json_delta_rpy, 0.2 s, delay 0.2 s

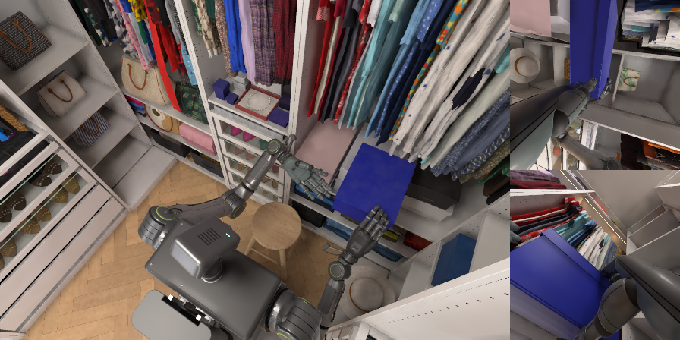R 573 -354 966, 98 -17 -5, 5 -1 100, 114, tips 17 -11 147, 25 125 148, 5 116 150, -15 116 145, -33 117 126. L 550 -79 1044, -70 -51 49, -20 81 55, 36, tips 66 -123 88, 32 -171 115, 5 -182 121, -21 -172 116, -47 -144 105. Camera -23 -242 2107, 42 31 -86, 52 -85 -5

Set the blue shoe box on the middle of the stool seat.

{"right": {"position": {"x": -9.8, "y": -0.3, "z": -0.7}, "rotation": {"roll": 0.1, "pitch": 0.4, "yaw": 0.5}, "grip": 0.87}, "left": {"position": {"x": 0.4, "y": -6.3, "z": -1.2}}}
